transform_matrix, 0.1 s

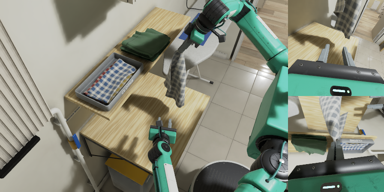R 536 -40 482, 45 15 -88, -31 95 0, 2. L 500 163 225, 32 -88 -34, -94 -34 -1, 38. Base. Camera 285 716 1110, 32 -55 -77, -87 -50 -1
right matrix: -0.837 -0.311 0.450 0.536 -0.275 0.950 0.146 -0.040 -0.473 -0.001 -0.881 0.482; gripper: 0.002
left matrix: 0.109 -0.941 0.321 0.500 -0.325 -0.339 -0.883 0.163 0.939 -0.007 -0.343 0.225; gripper: 0.038
base: 0.000 0.000 0.000

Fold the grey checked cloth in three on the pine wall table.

right matrix: -0.837 -0.311 0.450 0.536 -0.274 0.951 0.146 -0.040 -0.473 -0.001 -0.881 0.482; gripper: 0.004
